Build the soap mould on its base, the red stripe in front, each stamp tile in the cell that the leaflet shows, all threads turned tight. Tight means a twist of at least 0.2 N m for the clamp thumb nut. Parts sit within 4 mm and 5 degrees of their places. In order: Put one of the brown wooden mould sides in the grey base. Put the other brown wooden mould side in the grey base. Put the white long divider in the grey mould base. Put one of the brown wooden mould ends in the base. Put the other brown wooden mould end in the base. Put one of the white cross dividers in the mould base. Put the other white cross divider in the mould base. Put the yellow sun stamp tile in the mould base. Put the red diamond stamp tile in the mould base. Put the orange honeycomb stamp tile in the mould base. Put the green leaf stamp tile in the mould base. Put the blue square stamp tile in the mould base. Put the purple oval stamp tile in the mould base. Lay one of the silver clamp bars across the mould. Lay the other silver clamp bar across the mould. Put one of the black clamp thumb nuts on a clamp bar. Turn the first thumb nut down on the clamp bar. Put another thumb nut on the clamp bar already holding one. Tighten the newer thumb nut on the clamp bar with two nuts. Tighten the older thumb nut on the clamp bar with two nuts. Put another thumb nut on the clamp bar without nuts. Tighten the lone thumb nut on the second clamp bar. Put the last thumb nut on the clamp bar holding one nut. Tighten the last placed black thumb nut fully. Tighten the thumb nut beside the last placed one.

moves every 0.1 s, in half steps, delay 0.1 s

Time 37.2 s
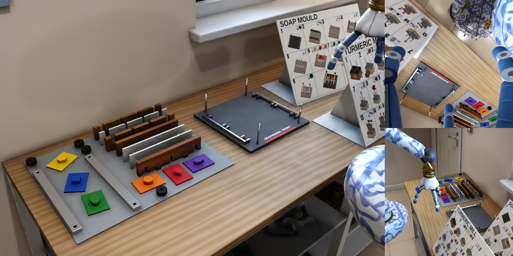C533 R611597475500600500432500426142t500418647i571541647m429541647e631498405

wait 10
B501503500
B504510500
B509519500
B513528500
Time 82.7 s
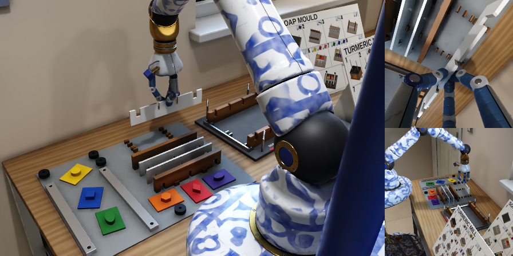C533 R487629490500600500440500580000t500490646i503505645m493505644e514528424

R610500535500498498500
R610498535500496500500
R610500535
R610500535500498498500
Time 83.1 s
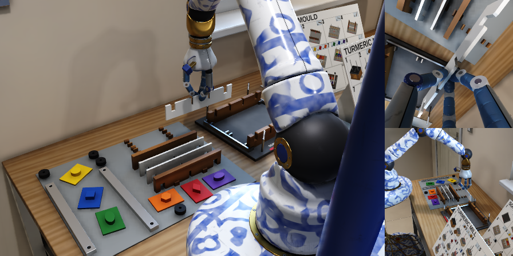C533 R507629497500600500438500579000t500490646i503505645m493505644e524527428

R608500536500498498500
R608498536500498500500
R608500536500498500500
R606504534
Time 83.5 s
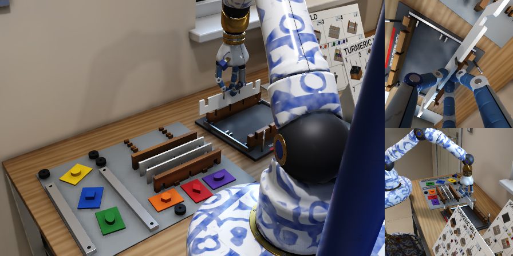C533 R533629505500600499437501578000t500490646i503505645m493505644e535529433

R587518528502498498500
R564534522502498500500
R535550513
R515560505
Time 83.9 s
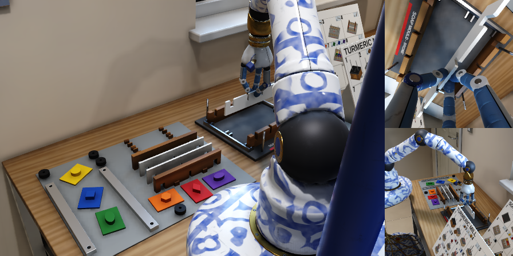C533 R549632510500600499436501577000t500490646i503505645m493505644e544534438

R502556500
R500544500
R500524500
hold
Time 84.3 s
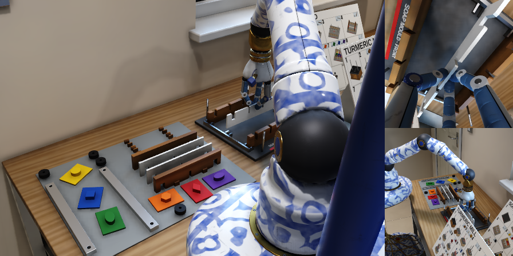C533 R551645511500600499436501577000t500490646i503505645m493505644e545540441

hold
hold
R500498500500498500500
R500502500
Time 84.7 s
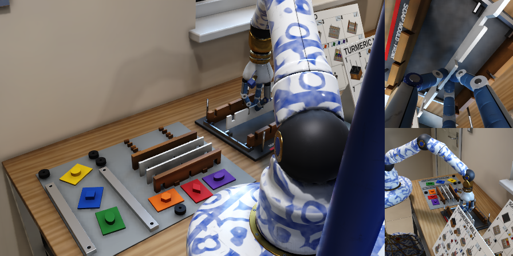C533 R551645511500600500436500577000t500490646i503505645m493505644e545540442

R500504500500496500500
R500506500
R500506498500496500500
R498506498
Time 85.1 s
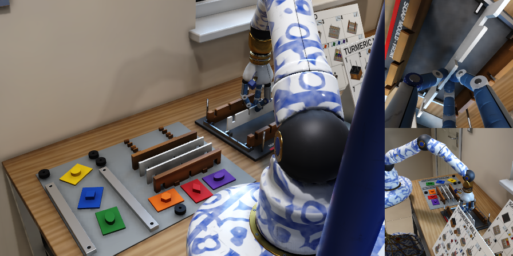C533 R551646511500600500434500575000t500490646i503505645m493505644e545541442

R498508498500498500500
R500508500
R500510500
R500510500
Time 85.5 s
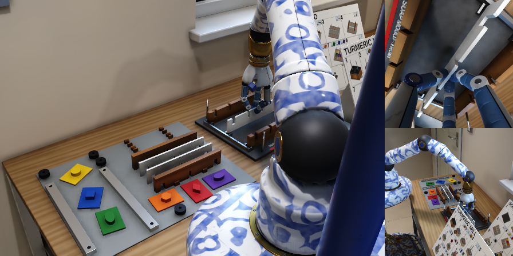C533 R551648511500600500433500574000t500490646i503505645m493505644e545541442

R500510500
R500510500
R500510500
R500510500
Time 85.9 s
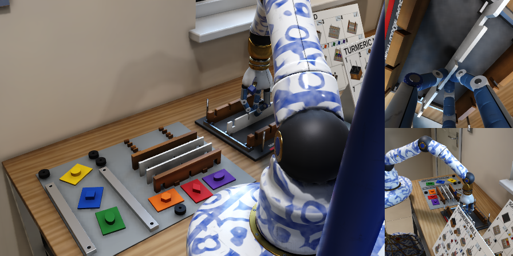C533 R551650511500600500433501574000t500490646i503505645m493505644e545543443

R500508500
R500506498
hold
R500500500
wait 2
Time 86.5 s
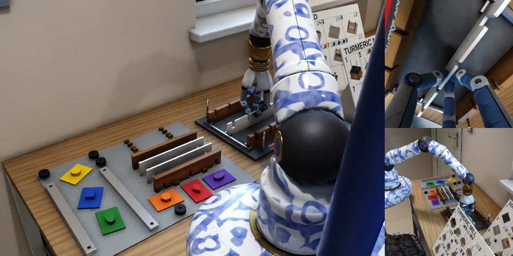C533 R551651511500600500433500574000t500490646i503505645m493505644e545543443

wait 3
Rt500522486i476484478m523486481
Rt500508496i491494494m509495495
Rt500499500i501500500m499500500
Rt500499500i501500500m499500500
Rt500499500i501500500m499500500
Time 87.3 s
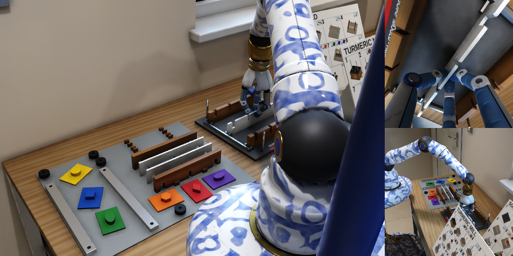C533 R551651511500600500433500574003t500488646i505506646m492506645e545543443

Rt500499499i501501499m499501499
Rt500497499i503501499m498501499
Rt500497499m500500499
Rt500498500i502501500
Ri505502501m498500502
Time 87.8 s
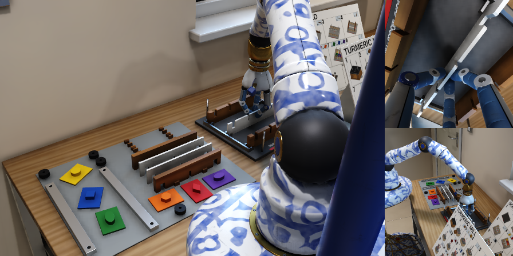C533 R551651511500600500433500574008t500485645i507507645m490507644e545543443

R500496500t500500501i505501501m497501502
R500484500t500500501i505501501m496501502
R500468498t500497501i506501501m495502502
R494446497t500492500i508504500m491505501
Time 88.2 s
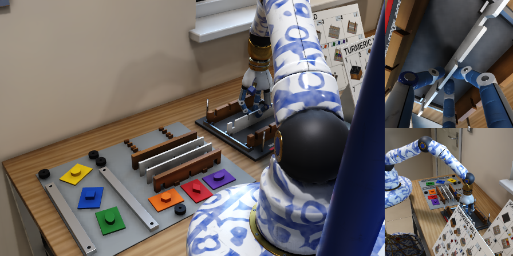C533 R551650511500600500433500574013t500484646i512508646m488507645e545543443

R485434491i507503500
R457444476m495503500
R432464461498502500500
R413482450498504500500
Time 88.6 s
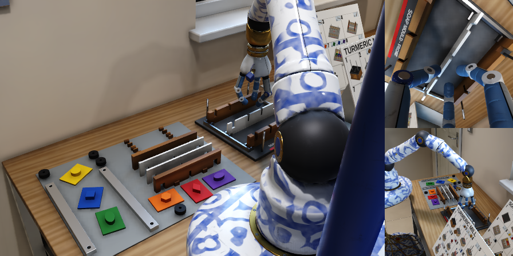C533 R547638508500600500433500574030t500477646i520511646m480512646e543535438

R406494447498506500500
R404500445
R404502445500504500500
R404506445500506500500
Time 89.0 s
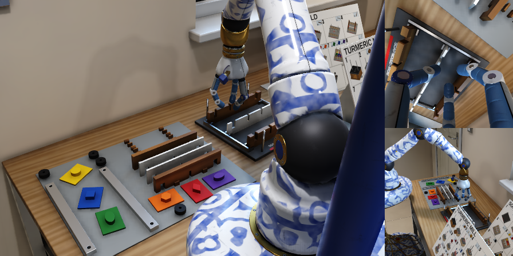C533 R527636498500600500435501576031t500476646i520512647m479512647e533527431

R404510445
R406516445498504500500
R408520447500504500500
R417520452500504500500
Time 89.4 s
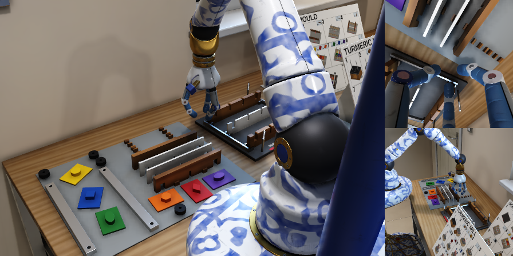C533 R507638486500600500438500579031t500476646i520512647m479512647e523524425

R428520459500504500500
R446518467
R464512477
R481504490
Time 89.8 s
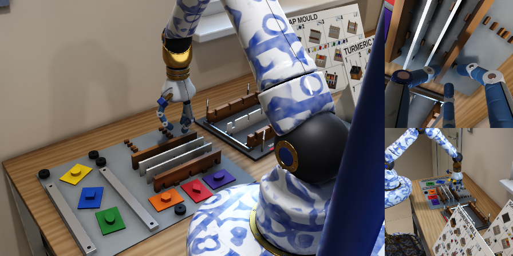C533 R492643477501600500440501580031t500476646i520512647m479512647e515525422

hold
R500500500
hold
R500502500
R500510500
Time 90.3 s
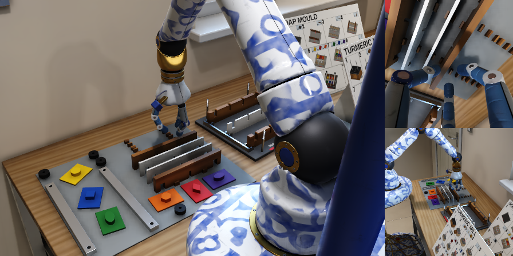C533 R490643476501600500440500580031t500476646i520512647m479512647e514525421

R500520500
R502526500
R500528500
R500526500
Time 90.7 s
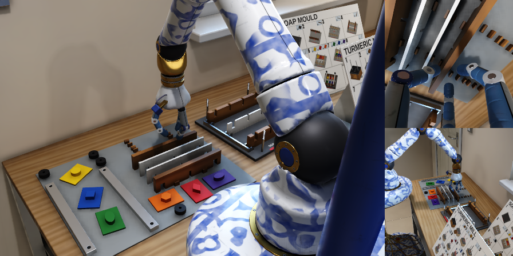C533 R490647476501600500440501580031t500476646i520512647m479512647e513527423

R500524500
R502516500
R502508498
hold
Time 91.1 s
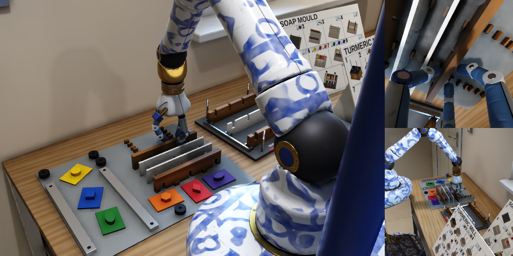C533 R490652476501600500440501580031t500476646i520512647m479512647e512530425

hold
R500500500
Rt500505500i495497500m505497500
Rt500511500i490495500m510494500
Rt500504499i495497498m505497498
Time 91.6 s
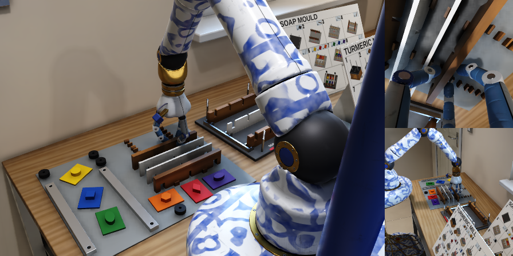C533 R490652476501600500440500580026t500479646i518510647m481511647e512530425

Rt500513494i483490490m517490490
Rt500522487i473484480m527484480
Rt500529482i471482476m529482476
Rt500528482i476483478m524483478
